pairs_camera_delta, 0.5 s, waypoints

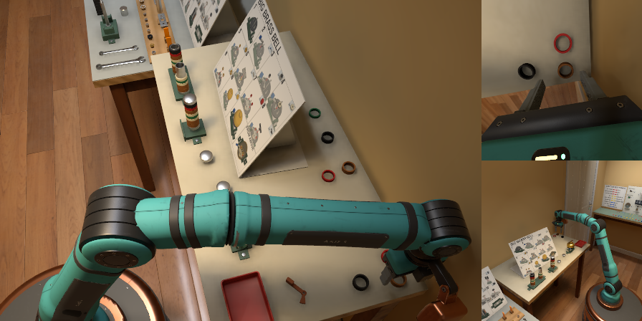R 349 247 938, 0 58 82, 96 -23 16, 68. Camera 959, 0 -58 -81

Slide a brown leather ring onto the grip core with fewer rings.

position x=-1 y=+20 z=+33
